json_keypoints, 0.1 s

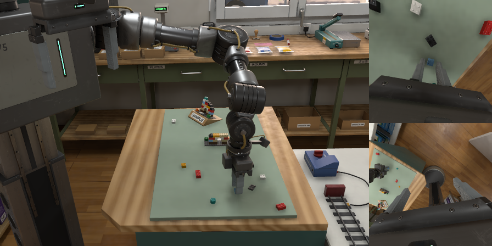R 455 -41 1362, 0 0 -100, 0 -100 0, 110. L 490 374 895, 0 -1 -100, 80 -60 0, 28. Base. Camera 970 -316 1545, -63 63 -46, 72 70 -3
{"right": {"points": [455.1, -40.8, 1481.9, 455.0, 24.2, 1361.9, 455.0, -105.8, 1361.9]}, "left": {"points": [490.5, 374.3, 1015.1, 509.5, 359.4, 895.1, 471.1, 388.0, 895.1]}, "base": [0.0, 0.0, 0.000]}

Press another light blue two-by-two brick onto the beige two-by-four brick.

{"right": {"points": [454.9, -40.4, 1481.9, 454.9, 24.6, 1361.9, 454.9, -105.4, 1361.9]}, "left": {"points": [490.5, 374.6, 1008.9, 509.6, 359.6, 888.9, 471.3, 388.2, 888.8]}}
